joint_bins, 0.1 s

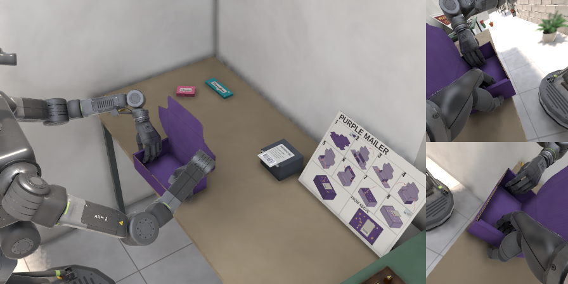R joints 52 20 -40 65 72 -86 -68, 529 -128 800, 0 -8 -100, -6 100 -8, 50, tips 15 13 124, 22 78 126, 5 79 125, -12 81 121, -28 82 109. L joints 48 23 -41 70 85 -84 -53, 483 96 813, -24 -11 -97, -11 99 -9, 5, tips 17 -39 123, 21 -59 125, 4 -60 125, -12 -61 121, -27 -65 109. Torso joints 290. Base. Camera -49 -1238 2166, 40 63 -67, 84 -54 0

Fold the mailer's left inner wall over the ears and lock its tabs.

133 124 128 116 127 130 125 133 128 128 128 128 128 128 127 129 128 128 128 128 128 128 128 131 126 127 125 121 134 118 0 128 128 128 128 128 128 128 128 128 128 128 128 128 128 128 128 128 128 128
